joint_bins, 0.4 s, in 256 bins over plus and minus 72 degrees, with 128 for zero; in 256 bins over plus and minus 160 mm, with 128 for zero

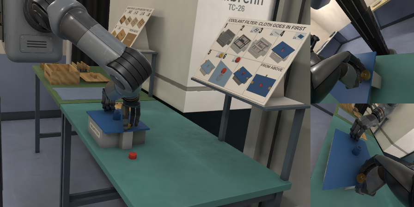R joints 37 59 -83 123 22 -38 38, 410 -47 903, 0 0 -100, 56 83 0, 40, tips 16 19 124, 26 75 125, 6 76 125, -15 75 121. L joints 55 63 -81 104 114 -68 -102, 412 183 904, 0 -1 -100, 76 65 0, 0, tips 4 -41 119, 25 -63 125, 6 -53 123, -13 -52 121. Torso joints 790. Base. Camera -103 -1200 1366, 46 84 -28, 89 -45 10

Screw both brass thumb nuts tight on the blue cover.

132 130 125 127 134 133 121 107 128 128 128 128 128 128 128 128 128 128 128 128 128 128 128 128 128 128 128 0 128 128 128 128 128 128 128 128 128 128 128 128 128 128 128 128
